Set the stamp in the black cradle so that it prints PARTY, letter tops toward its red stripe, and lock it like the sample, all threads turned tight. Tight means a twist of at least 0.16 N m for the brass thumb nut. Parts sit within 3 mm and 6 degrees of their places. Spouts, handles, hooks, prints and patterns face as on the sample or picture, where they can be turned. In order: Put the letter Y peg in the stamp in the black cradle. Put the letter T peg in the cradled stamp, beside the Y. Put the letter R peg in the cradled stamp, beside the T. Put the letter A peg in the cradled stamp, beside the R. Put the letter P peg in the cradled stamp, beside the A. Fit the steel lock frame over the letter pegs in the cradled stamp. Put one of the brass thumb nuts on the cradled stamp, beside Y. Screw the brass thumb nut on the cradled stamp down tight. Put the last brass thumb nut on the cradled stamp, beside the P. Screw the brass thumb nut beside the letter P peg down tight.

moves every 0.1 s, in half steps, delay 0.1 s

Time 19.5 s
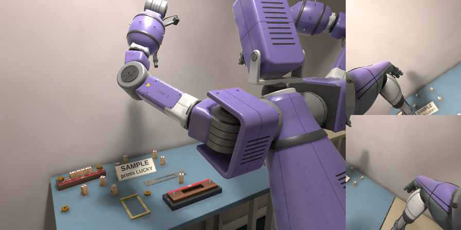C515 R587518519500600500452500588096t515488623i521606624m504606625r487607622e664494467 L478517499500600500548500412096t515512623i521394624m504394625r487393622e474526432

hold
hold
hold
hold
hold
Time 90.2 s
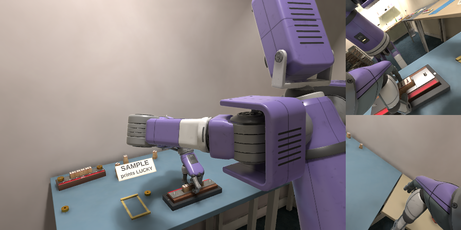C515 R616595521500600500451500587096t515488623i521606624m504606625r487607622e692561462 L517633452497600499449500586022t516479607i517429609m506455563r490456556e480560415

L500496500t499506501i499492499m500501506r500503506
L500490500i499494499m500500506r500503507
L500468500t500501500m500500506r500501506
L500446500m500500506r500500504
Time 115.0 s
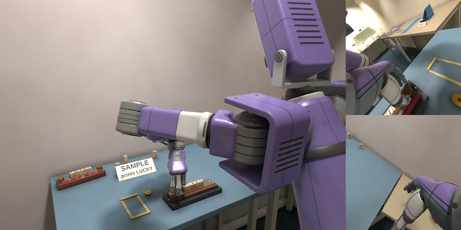C515 R616595521500600500451500587096t515488623i521606624m504606625r487607622e692561462 L502626443500600500469500595031t515476624i524430625m507431625r490460566e474549406

L498500499501400498500e474508442
L498500499501400498500
L500500500500400500500
L500500500500402500500e479498417
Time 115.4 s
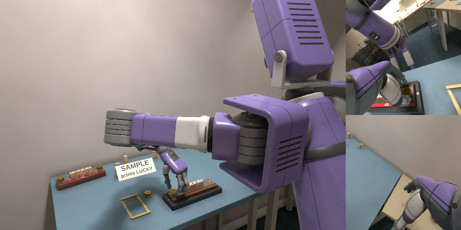C515 R616595521500600500451500587096t515488623i521606624m504606625r487607622e692561462 L502626443500600500411500546031t515476624i524430625m507431625r490460566e468551392

L501500498500402500500
L501500498502402501500
L500500500502400501500e493494406
L500500500501402498500
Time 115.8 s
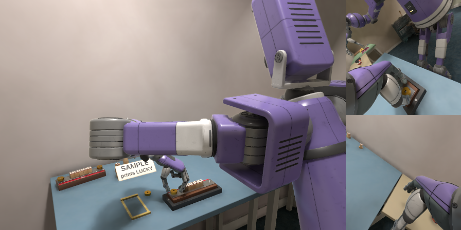C515 R616595521500600500451500587096t515488623i521606624m504606625r487607622e692561462 L502626443499600500404499472031t515476624i524430625m507431625r490460566e466551373

L500500500501410498500
L501500498502420501500e505490443
L501500498502426501500
L503500499500430500500
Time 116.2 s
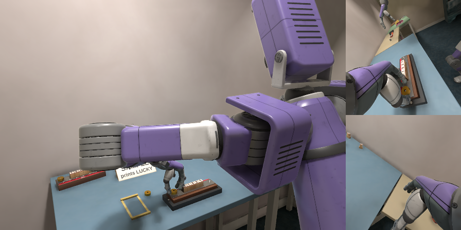C515 R616595521500600500451500587096t515488623i521606624m504606625r487607622e692561462 L501626443499600500440500420031t515476624i524430625m507431625r490460566e466549359

L503500499498434499500
L500500500500434500500
L499500502502434501500
L499500502502432501500
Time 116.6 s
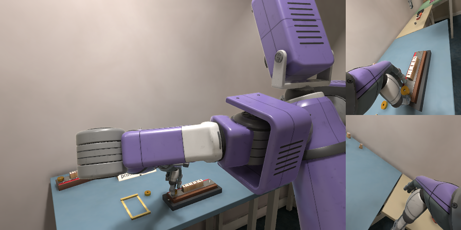C515 R616595521500600500451500587096t515488623i521606624m504606625r487607622e692561462 L502626442500600499485499401031t515476624i524430625m507431625r490460566e467551356

L499500502500422500500
L499500502500412500500
L499498502502402501500
L499498502502400501500e499522606
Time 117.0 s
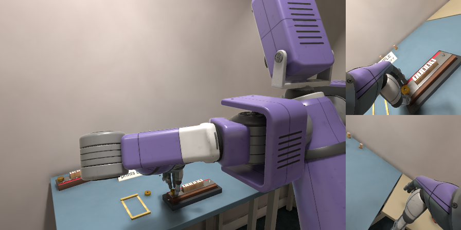C515 R616595521500600500451500587096t515488623i521606624m504606625r487607622e692561462 L502626443500600500549500413031t515476624i524430625m507431625r490460566e466556366

L499500502500400500500
L499500502499398502500e515528620
L500504500497408501500
L500510500497434501500
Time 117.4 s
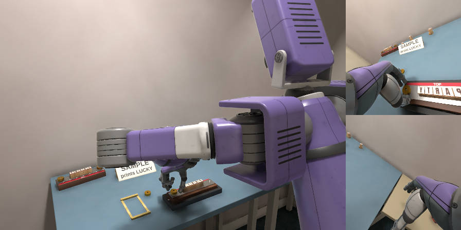C515 R616595521500600500451500587096t515488623i521606624m504606625r487607622e692561462 L502626443501600501595500468031t515476624i524430625m507431625r490460566e468561388

L500514500497462501500t500496500i500505500m500504500
L500510500499484502500
L500506500i500505500m500504500
Lt500497500m500504500
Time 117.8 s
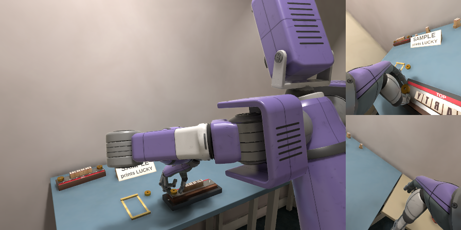C515 R616595521500600500451500587096t515488623i521606624m504606625r487607622e692561462 L502628443500600501599500485023t515473624i524434625m507435625r490460566e470565393

L501500498498508499500t500497501i500499500m500504501
L501500498498522499500i500499500m500499501e493486486
L500500500500546500500t500496500
L500500500500576500500t500494500
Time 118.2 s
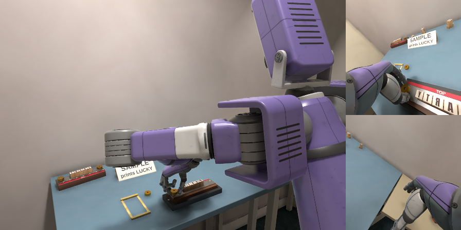C515 R616595521500600500451500587096t515488623i521606624m504606625r487607622e692561462 L502628443500600500594500467021t515470625i524433626m507435626r490460566e469562389

L500500500500594500500t500498499i500501500m500502499e480466402
L500500500501598498500t500495498i499504499m500506498
L500500500501600498500t500491497i499506498m500508497r500500497
L501500498501600498500t500488496i499506498
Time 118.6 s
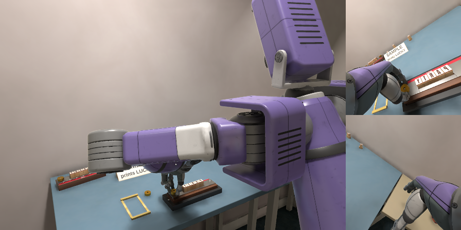C515 R616595521500600500451500587096t515488623i521606624m504606625r487607622e692561462 L502628443500600499547499412019t516469624i524435625m507436625r490460565e466556367

L501500498501596498500t500488497r500500497e506472430
L500498500501584498500r500500497
L500498500501574498500t500490497
L503500499501566498500m499507498r500500497
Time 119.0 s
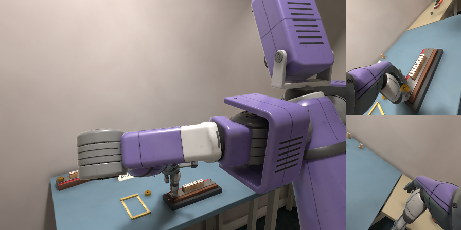C515 R616595521500600500451500587096t515488623i521606624m504606625r487607622e692561462 L502628443500600499484499401018t515468624i524435625m507435625r490460561e467551357

L502498501500562500500e496478514
L500498500500560500500r500499497
L500498500500562500500e498506519
L500500500500568500500e497524521
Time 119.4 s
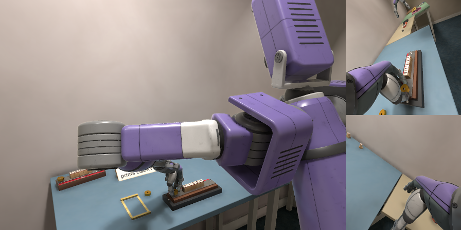C515 R616595521500600500451500587096t515488623i521606624m504606625r487607622e692561462 L501628443500600500447499415018t515468624i524435625m505436626r490459558e466548360

L503498499500576500500t500489497r500499498
L503498499500582500500
L503498499500594500500
L503498499500600500500
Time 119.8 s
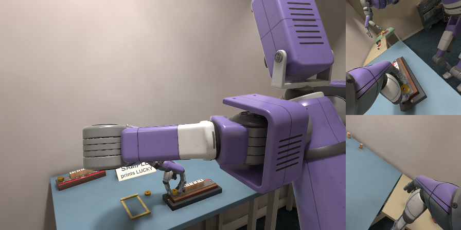C515 R616595521500600500451500587096t515488623i521606624m504606625r487607622e692560462 L501628443499600500405499469018t515469624i524436625m505436626r490458556e466553372

L503500499498600499500
L503500499498602499500
L501500498500602500500e516500587
L501500498499602502500
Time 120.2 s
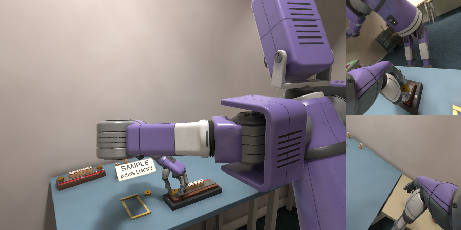C515 R616595521500600500451500587096t515488623i521606624m504606625r487607622e692560462 L502628443501600501410500543018t515469624i523436625m505437626r490458556e468555390

L501500498499602502500i500502500r499499500e524494580
L501500498499600502500e525484569
L501500498501604503500
L499500497501600503500e524484549
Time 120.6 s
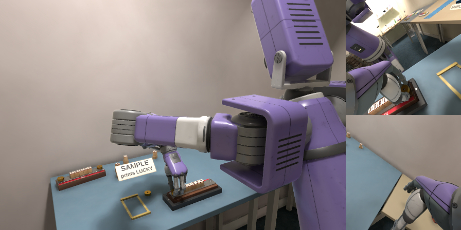C515 R616595521500600500451500587096t515488623i521606624m504606625r487607622e692561462 L502628443501600501466500594018t515469624i524436625m505437626r489457556e473553405

L499500497499600502500
L499500497499586502500t500494499i500501500m500503499
L499500497501560503500t499500500i500501500m500501500
L499500497501538503500t500501500i500499500m500499500
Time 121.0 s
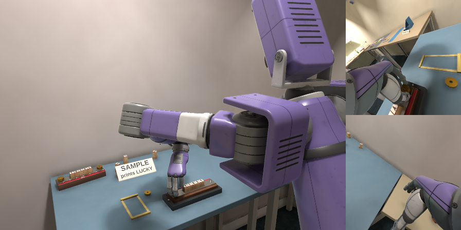C515 R616595521500600500451500587096t515488623i521606624m504606625r487607622e692560462 L502628443501600500527500596019t516471625i524436625m505437626r489457556e476551411

Lt499501500i500498500m500498500
Lt499501500i500497500m500497500
L498500499t499501499i500496500m500496500
Lt499504499i500496500m500495500r500502504
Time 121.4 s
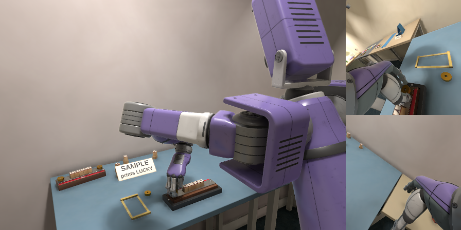C515 R616595521500600500451500587096t515488623i521606624m504606625r487607622e692560462 L502628443500600500533500594025t516473625i524433625m505434626r489457556e477550412

Lt499504499i500498500r500501505
Lm501498500r501501505
L497500501t500501500r501501505
Lt500499500r500501505e501492503
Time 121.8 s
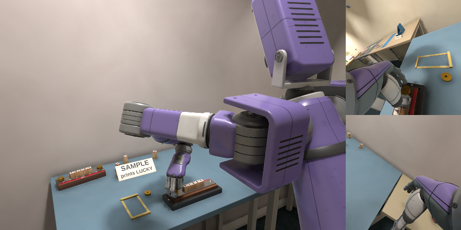C515 R616595521500600500451500587096t515488623i521606624m504606625r487607622e692560462 L502628443500600500533500594031t515477624i524431625m506431626r490459562e476550411

Lr500501504
hold
hold
L500492500500484500500
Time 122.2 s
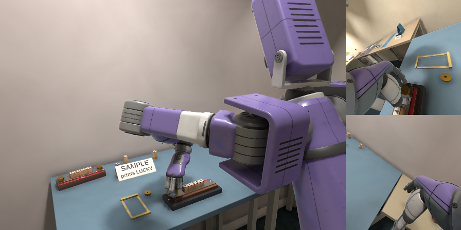C515 R616595521500600500451500587096t515488623i521606624m504606625r487607622e692561462 L502628443500600500533500594030t515476624i524431625m506431626r490460566e477549412

L500486500500464500500
L500490500500436500500
L500496500500412500500e486508473
L500500500500402500500
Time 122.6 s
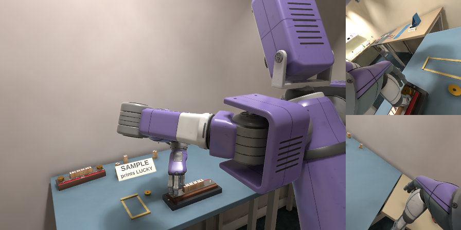C515 R616595521500600500451500587096t515488623i521606624m504606625r487607622e692561462 L502626443499600500488500599030t515476624i524431625m506431626r490460566e475550408

L500500500501400498500
L498500499501400498500e475506444
L498500499500402500500
L500500500500400500500
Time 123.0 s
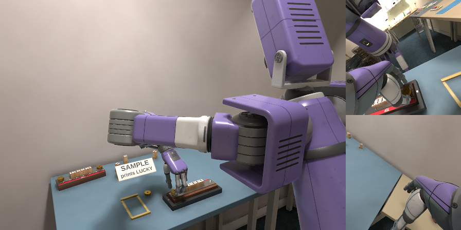C515 R616595521500600500451500587096t515488623i521606624m504606625r487607622e692561462 L502626443500600500423500563030t515476624i524431625m506431626r490460566e469552396

L500500500502398501500e479498417
L501500498500402500500
L501500498501400498500
L501500498502400501500e494494409
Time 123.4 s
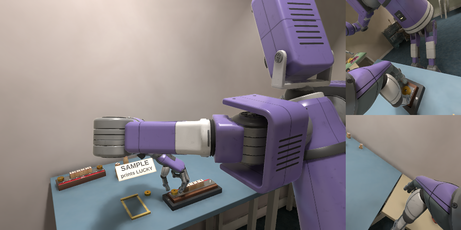C515 R616595521500600500451500587096t515488623i521606624m504606625r487607622e692561462 L502626443500600499400500490030t515476624i524431625m506431626r490460566e466552377

L501500498502404501500
L500500500502410501500
L501502498500414500500
L501500498501422498500
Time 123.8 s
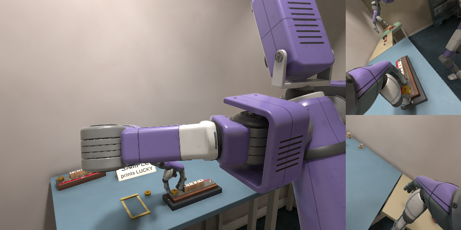C515 R616595521500600500451500587096t515488623i521606624m504606625r487607622e692560462 L501626443499600499430499428030t515476624i524431625m506431626r490460566e466551361

L500498500501430498500
L503500499500432500500
L503502499500432500500
L499500502502428501500
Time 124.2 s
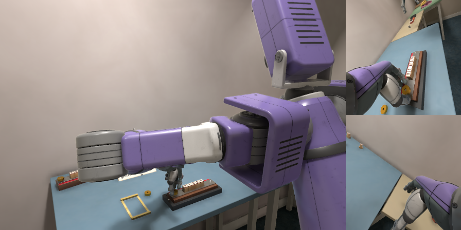C515 R616595521500600500451500587096t515488623i521606624m504606625r487607622e692560462 L502626442500600499475499403030t515476624i524431625m506431626r490460566e467552355

L499500502502426501500
L499498502500420500500
L499498502500406500500e491514562
L498500504502400501500
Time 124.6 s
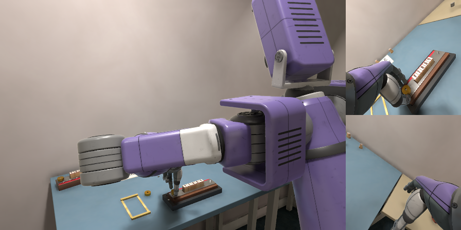C515 R616595521500600500451500587096t515488623i521606624m504606625r487607622e692560462 L502626442501600499537499407030t515476624i524431625m506431626r490460566e466555362

L498500504502398501500
L499500502499400502500e505528615
L500500500497400501500
L500506500497420501500
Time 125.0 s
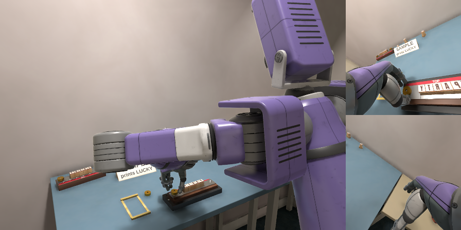C515 R616595521500600500451500587096t515488623i521606624m504606625r487607622e692560462 L502625443501600501591500459030t515476624i524431625m506431626r490460566e468562385

L500514500497446501500m500502499e517522557
L500512500499468502500t500496500i500504500m500506499
L500506500m500505500
L498504499t500496500i500505500m500504500
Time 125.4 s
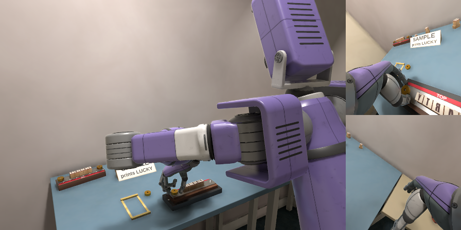C515 R616595521500600500451500587096t515488623i521606624m504606625r487607622e692561462 L502628443500600501599500485024t515473624i524434625m506435625r490460566e470565392

Lt500496500i500505500m500504500
L500500500498512499500t500501500i500505500m500505500
L500500500498528499500i499500500m500505500
L501502498500556500500t500497499i499501499m500501499
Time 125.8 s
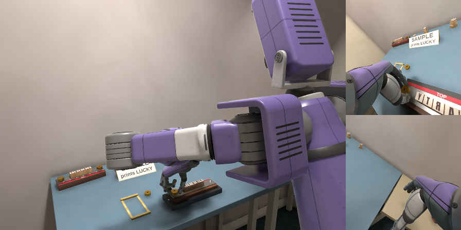C515 R616595521500600500451500587096t515488623i521606624m504606625r487607622e692561462 L501628443500600500597500475020t516474624i524437626m506439626r490460566e469565390

L503500499500582500500t500491498i499503499m500501499r500500498e479468422
L502500501500598500500t500488498i499506499m500503498r500500497
L500500500501600498500m500505498
L501500498501602498500i499506498r500500497
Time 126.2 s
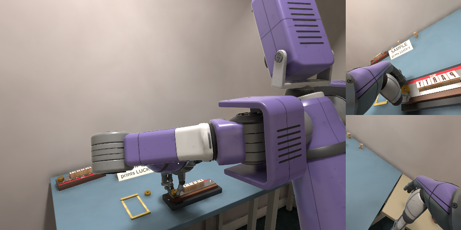C515 R616595521500600500451500587096t515488623i521606624m504606625r487607622e692560462 L501628443500600499559500419018t515471624i524437626m506438625r490460563e466558370

L501500498500602500500i499507498r500500497e504468411
L501500498501592498500
L501500498501578498500r500499497
L501502498499570497500e500478491
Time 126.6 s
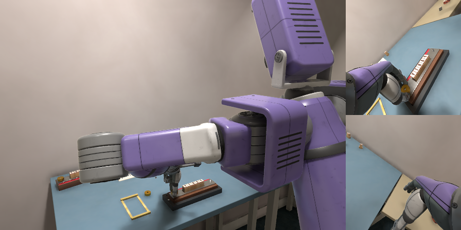C515 R616595521500600500451500587096t515488623i521606624m504606625r487607622e692560462 L501628443499600500493500400018t515470624i524436626m506438625r490459560e467553356

L501502498499566497500
L501500498498564499500t502492498r500499498
L501500498498564499500
L499502497498566499500e497514521
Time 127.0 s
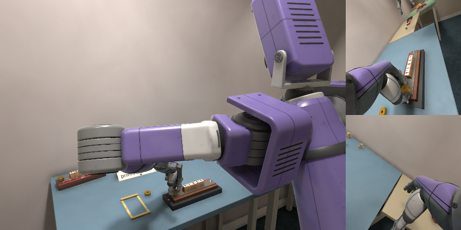C515 R616595521500600500451500587096t515488623i521606624m504606625r487607622e692560462 L501628443499600500452500412018t515470624i524436626m506438625r490458557e467550358

L501500498498574499500r500499499
L502500496498578499500
L502500496498586499500
L502500496498598499500
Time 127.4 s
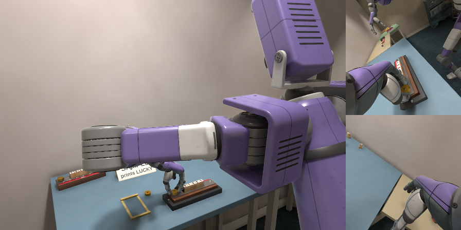C515 R616595521500600500451500587096t515488623i521606624m504606625r487607622e692560462 L501628443499600501413499451018t516470624i524436626m506438625r490457556e466552365

L502500496498602499500
L501500498498602499500e509506593
L501500498498600499500
L501500498499602502500e519498586
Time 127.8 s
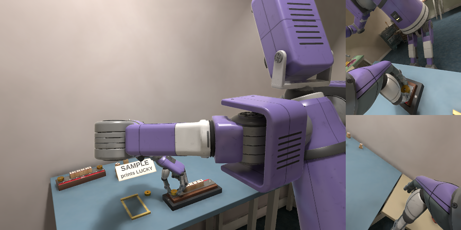C515 R616595521500600500451500587096t515488623i521606624m504606625r487607622e692560462 L502628443500600501406500534018t515471624i524437626m506438625r490457556e467555388

L501500498499602502500
L500498500499602502500e525490574
L498500499499600502500e525482565
L498500499499598502500
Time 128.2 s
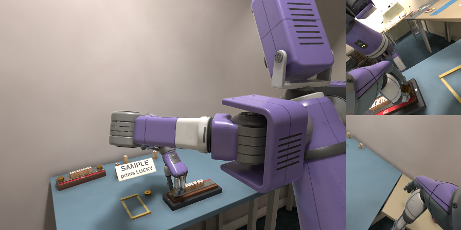C515 R616595521500600500451500587096t515488623i521606624m504606625r487607622e692560462 L502628443500600501457499590018t515471624i524438626m506439625r490457556e473552404

L500498500500598500500e522488543
L500498500500596500500t501492498i499504499m500503499
L500500500500574500500t500497500i500502500m500501500
L500500500499546502500t500501500i500499500m500499500
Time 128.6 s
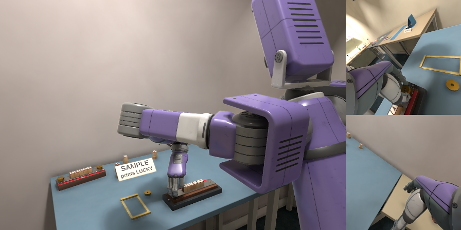C515 R616595521500600500451500587096t515488623i521606624m504606625r487607622e692560462 L502628443500600500524500597019t516472625i524437626m506439625r490457556e476551411

L500498500500522500500i500499500m500499500
L500500500500506500500t500502500i500498500m500498500
Lt499502500i500498500m500497500
L500500500t500505500i500494500m500493500r500501501
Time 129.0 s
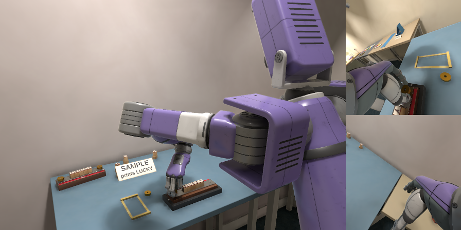C515 R616595521500600500451500587096t515488623i521606624m504606625r487607622e692560462 L502628443500600500534500594023t516474625i524435626m506436625r490457556e476550411

Lt500503500r500501505
Lt500501500m500496500r500501505
Li500499500r500501505
L500494500500490500500r500501505e500492500
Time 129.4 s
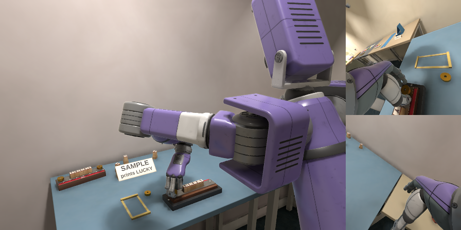C515 R616595521500600500451500587096t515488623i521606624m504606625r487607622e692560462 L502628443500600500534500594031t515476625i524430626m506430625r490458561e476550411

L500488500500474500500r500501504e496490494
L500488500500448500500r500501503e493500488
L500494500500418500500e487508476
L500500500501404498500
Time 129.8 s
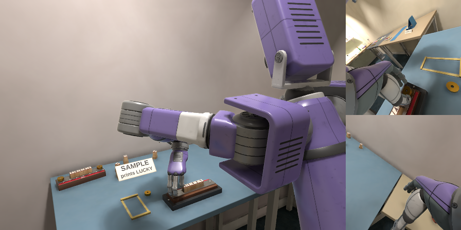C515 R616595521500600500451500587096t515488623i521606624m504606625r487607622e692560462 L502626443499600500495500600031t515476625i524430626m506430625r490460566e475550409

L500500500501402498500e478510457
L500500500500400500500
L500500500500400500500e476506438
L498500499501398498500
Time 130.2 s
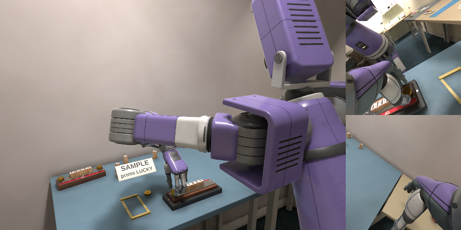C515 R616595521500600500451500587096t515488623i521606624m504606625r487607622e692561462 L502626443499600500428499569031t515476625i524430626m506430625r490460566e470552398

L498500499501400498500e477500416
L501502498500400500500
L501500498500398500500
L501500498501402498500e492494410
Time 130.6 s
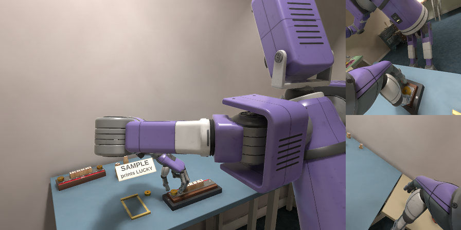C515 R616595521500600500451500587096t515488623i521606624m504606625r487607622e692560462 L501626443499600499400499499031t515476625i524430626m506430625r490460566e466552379

L500500500503400499500
L500500500502406501500
L501500498500416500500
L501500498500422500500
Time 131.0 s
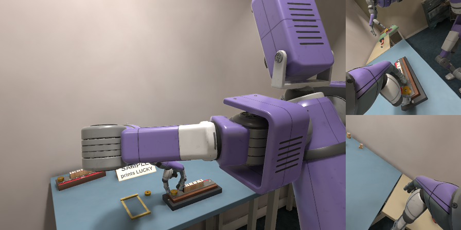C515 R616595521500600500451500587096t515488623i521606624m504606625r487607622e692561462 L501626443499600500420499439031t515476625i524430626m506430625r490460566e466551366

L503500499500428500500
L503500499500430500500
L500500500500432500500
L500500500502430501500
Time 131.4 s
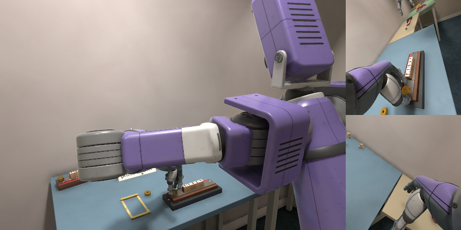C515 R616595521500600500451500587096t515488623i521606624m504606625r487607622e692560462 L502626442500600499470499405031t515476625i524430626m506430625r490460566e467552355

L499500502502430501500
L499500502500424500500
L499500502500414500500e493512548
L499498502502402501500
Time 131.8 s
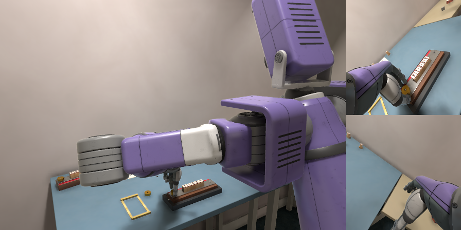C515 R616595521500600500451500587096t515488623i521606624m504606625r487607622e692560462 L502626442500600499527499404031t515476625i524430626m506430625r490460566e467555360

L498498504502398501500
L499500502500398500500e505528617
L500502500499400502500
L500502500499408502500
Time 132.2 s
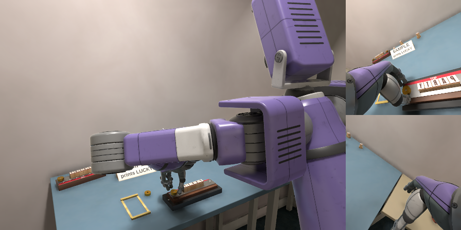C515 R616595521500600500451500587096t515488623i521606624m504606625r487607622e692560462 L502626443501600501581500442031t515476625i524430626m506430625r490460566e466559376

L500510500497430501500e519526573
L500514500497454501500t500495500i500506500m500504500
L500510500t500494500i500507500m500505500
Lt500494500i500507500m500505500
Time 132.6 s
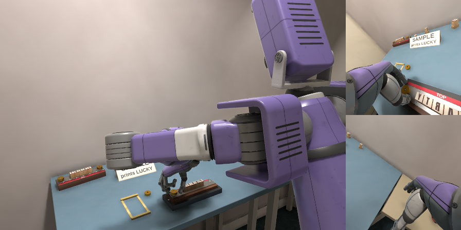C515 R616595521500600500451500587096t515488623i521606624m504606625r487607622e692560462 L502628443500600501599500484024t515473625i524434626m506433625r490460566e470565392

L500502500t500494500i500505500m500505500
L500502500500504500500t500500499i500502499m500505500
L500502500500518500500t500498499i499504499m500501500
L501502498498540499500t500493498i499506498m500502499
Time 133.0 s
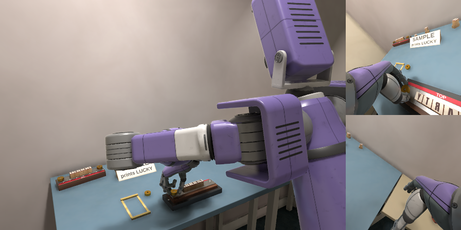C515 R616595521500600500451500587096t515488623i521606624m504606625r487607622e692560462 L501628443500600500598500479020t516471625i524436626m506437626r490460566e470565391

L501500498500570500500t500489497i499507498m500503498r500500497
L500500500500592500500t500489497i499508498e481464409
L500500500500598500500t500488497m500504498r500500497
L500500500501600498500t500488497i498508498m500505498r500500497
